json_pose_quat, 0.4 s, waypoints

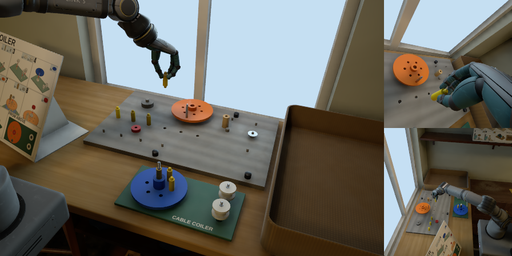R 555 -160 217, 1 0 -100, 62 -78 0, 7, tips 13 30 104, 20 51 105, 5 48 105. Base. Camera -211 -500 613, 78 26 -56, 34 -94 4
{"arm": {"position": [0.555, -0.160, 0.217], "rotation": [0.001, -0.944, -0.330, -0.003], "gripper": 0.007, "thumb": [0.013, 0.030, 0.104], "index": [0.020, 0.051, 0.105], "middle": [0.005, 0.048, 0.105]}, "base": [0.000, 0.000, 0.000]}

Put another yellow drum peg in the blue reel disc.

{"arm": {"position": [0.453, -0.212, 0.255], "rotation": [0.001, -0.979, -0.205, 0.004], "gripper": 0.000, "thumb": [0.014, 0.036, 0.102], "index": [0.019, 0.048, 0.105], "middle": [0.005, 0.045, 0.104]}}
